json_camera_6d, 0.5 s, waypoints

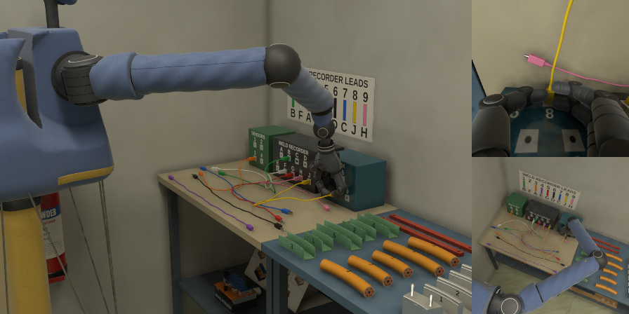R 350 137 2138, 17 89 41, -52 -28 81, 5, tips 0 -15 158, 15 11 160, -15 14 160. Base. Camera 739, -2 -97 -26
{"arm": {"position": [0.350, 0.137, 2.138], "rotation": [-0.836, 0.355, -0.419, -0.521, -0.275, 0.808], "gripper": 0.005, "thumb": [0.000, -0.015, 0.158], "index": [0.015, 0.011, 0.160], "middle": [-0.015, 0.014, 0.160]}, "base": [0.000, 0.000, 0.000]}

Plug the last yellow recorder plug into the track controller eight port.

{"arm": {"position": [0.357, 0.136, 2.142], "rotation": [-0.836, 0.355, -0.418, -0.521, -0.275, 0.808], "gripper": 0.000, "thumb": [0.000, 0.001, 0.148], "index": [0.015, -0.001, 0.152], "middle": [-0.015, -0.002, 0.152]}, "base": [0.000, 0.000, 0.001]}
